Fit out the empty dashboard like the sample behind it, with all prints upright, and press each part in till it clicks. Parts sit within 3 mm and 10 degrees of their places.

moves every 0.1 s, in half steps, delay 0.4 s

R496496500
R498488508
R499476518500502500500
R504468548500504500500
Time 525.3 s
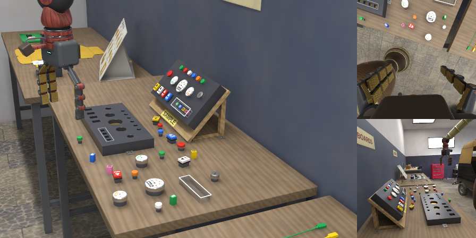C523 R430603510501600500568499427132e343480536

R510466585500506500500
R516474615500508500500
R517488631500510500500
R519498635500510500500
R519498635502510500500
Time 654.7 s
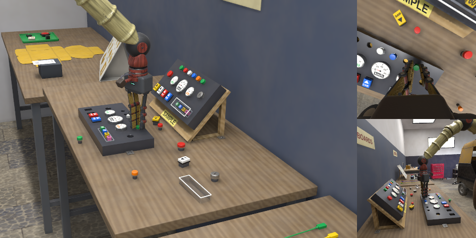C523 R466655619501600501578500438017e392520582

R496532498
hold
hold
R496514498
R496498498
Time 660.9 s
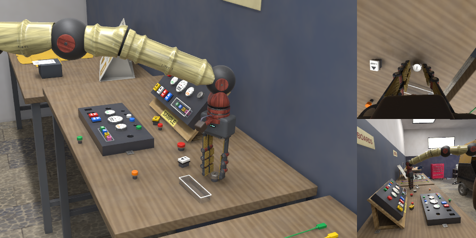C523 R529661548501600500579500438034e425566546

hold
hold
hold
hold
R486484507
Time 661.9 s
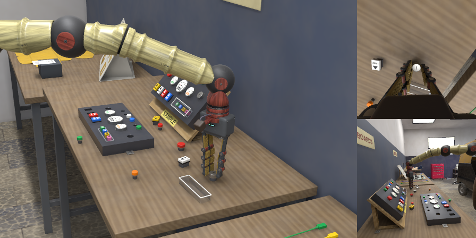C523 R527660549501600500578500438026e425564546

R400490583500516504500
R398496583500518502500
R398496583502518502500
R396494585502516502500
R398494585502516502500
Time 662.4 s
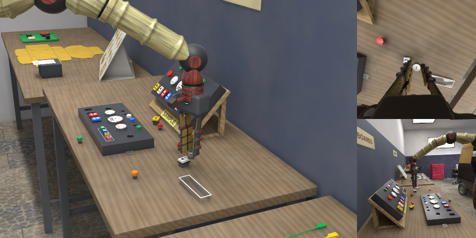C523 R508650564502600500571499430026e414537553

R398496585500516502500
R402496579500516502500
R410496574502514502500
R425496562502512502500
R444496547502508502500
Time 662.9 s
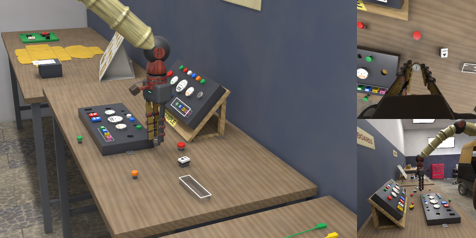C523 R481650587502600500559499419026e399520564

R464496530502506502500
R481496515
R492496506
R496496500500500500500
hold
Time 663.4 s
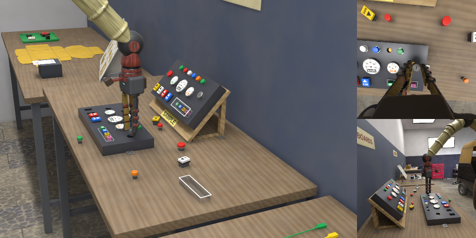C523 R461650603501600501550500414026e388512573

hold
hold
hold
R500498498
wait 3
R498496500
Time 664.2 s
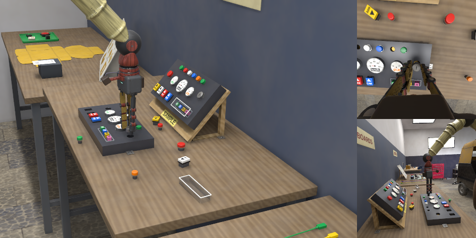C523 R460650605501600501549501413026e387512574

R498500500500494498500
R496504500500490498500
R496506500500492500500
R496508500
R498510500
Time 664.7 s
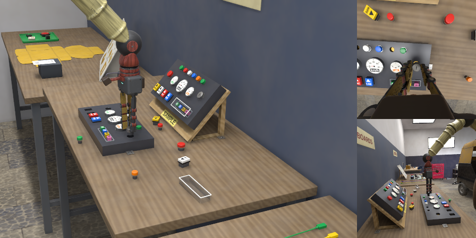C523 R461651604501600501550500413026e387512574

R498512500
R498510500
R496508500
hold
hold
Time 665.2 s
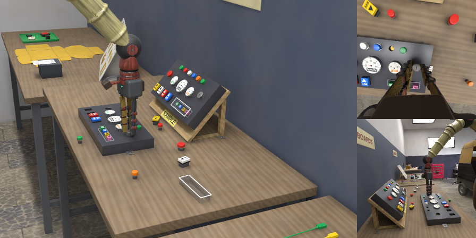C523 R461654604501600501554500416026e388513574

R498510498
R498518498
R498526498
R498532500
hold
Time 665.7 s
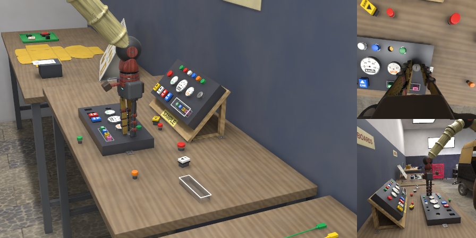C523 R460655605501600501554500416026e389514575

hold
hold
R498514498
R498498498
R498494498
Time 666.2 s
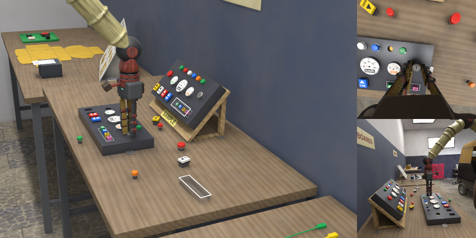C523 R460655604501600501554500416026e390516575

R498490498
hold
hold
hold
R498494500500500498510
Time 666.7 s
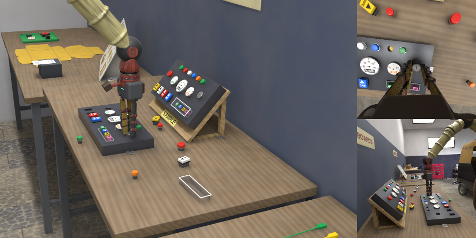C523 R460655605500600501554500416026e389515575

R498496500500500498507
hold
R498498500500500500500
hold
hold
hold
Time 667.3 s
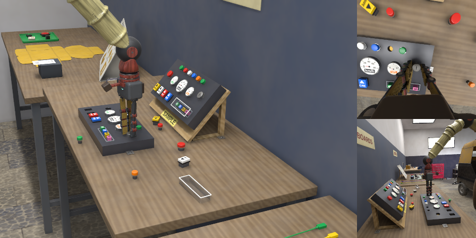C523 R460655604501600501554500416026e389514575

hold
hold
R498484500
R498472498500500500514
R503466490500504500500
R509470478500514500500
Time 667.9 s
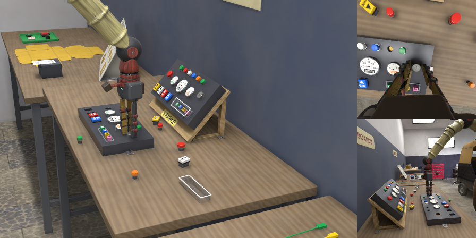C523 R461656604501600501554500416033e389515575

R532480454500530500500
R552492427500548500500
R565498403500562500500
R573498394500568500500
R574498390500570500500
